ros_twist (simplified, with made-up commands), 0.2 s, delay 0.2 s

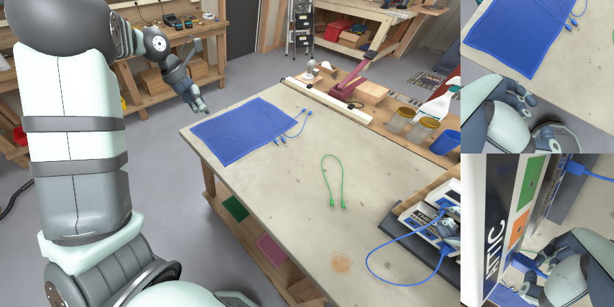R 604 -309 204, 76 65 1, 1 0 -100, 2, tips 15 28 91, 15 49 92, 6 36 54, -8 34 49. L 461 329 351, -20 -80 -57, -58 -38 72, 19, tips 14 -17 90, 14 -62 91, 5 -36 63, -8 -34 56. Base. Head 32 49. Camera 120 41 684, 56 35 -75, 53 -85 0

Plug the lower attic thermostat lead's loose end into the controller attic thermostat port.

right_twist: {linear: {x: 0.011, y: -0.001, z: 0.005}, angular: {x: 0.03, y: 0.13, z: 0.00}}
right_gripper: {position: 0.001}
right_thumb: {thumb_x: 0.005, thumb_y: 0.015, thumb_z: -0.016}
right_index: {index_x: 0.000, index_y: -0.010, index_z: -0.015}
right_middle: {middle_x: 0.000, middle_y: 0.000, middle_z: 0.000}
right_ring: {ring_x: 0.000, ring_y: 0.004, ring_z: -0.005}
left_twist: {linear: {x: -0.001, y: 0.002, z: 0.000}, angular: {x: 0.00, y: 0.00, z: 0.00}}
left_gripper: {position: 0.019}
left_thumb: {thumb_x: 0.000, thumb_y: 0.000, thumb_z: 0.000}
left_index: {index_x: 0.000, index_y: 0.000, index_z: 0.000}
left_middle: {middle_x: 0.000, middle_y: 0.000, middle_z: 0.000}
left_ring: {ring_x: 0.000, ring_y: 0.000, ring_z: 0.000}
cmd_vel: {linear: {x: 0.000, y: 0.000}, angular: {z: 0.00}}
head: {pan: 0.00, tilt: 0.00}
